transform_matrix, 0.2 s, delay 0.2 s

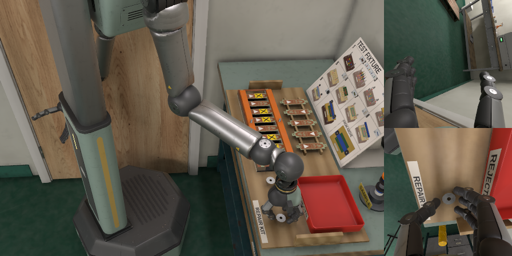R 243 -635 822, 9 -5 -99, 90 -43 10, 36, tips 0 -24 145, 23 19 146, 0 30 147, -23 19 146. L -218 253 655, -87 -17 -47, -50 39 77, 126, tips 0 76 145, 23 -74 147, 0 -74 147, -23 -74 147. Base. Camera -353 -1021 1845, 39 58 -71, 85 -53 3
right matrix: 0.431 0.898 0.088 0.243 0.902 -0.428 -0.050 -0.635 -0.007 0.101 -0.995 0.822; gripper: 0.036; thumb: 0.000 -0.024 0.145; index: 0.023 0.019 0.146; middle: 0.000 0.030 0.147; ring: -0.023 0.019 0.146
left matrix: -0.053 -0.496 -0.867 -0.218 -0.904 0.392 -0.169 0.253 0.424 0.775 -0.469 0.655; gripper: 0.126; thumb: 0.000 0.076 0.145; index: 0.023 -0.074 0.147; middle: 0.000 -0.074 0.147; ring: -0.023 -0.074 0.147
base: 0.000 0.000 0.000

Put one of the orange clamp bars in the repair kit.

right matrix: 0.433 0.897 0.088 0.261 0.901 -0.430 -0.051 -0.615 -0.008 0.102 -0.995 0.874; gripper: 0.037; thumb: 0.000 -0.028 0.144; index: 0.023 0.025 0.146; middle: 0.000 0.026 0.146; ring: -0.023 0.026 0.146
left matrix: -0.053 -0.496 -0.867 -0.218 -0.904 0.393 -0.170 0.253 0.425 0.774 -0.469 0.655
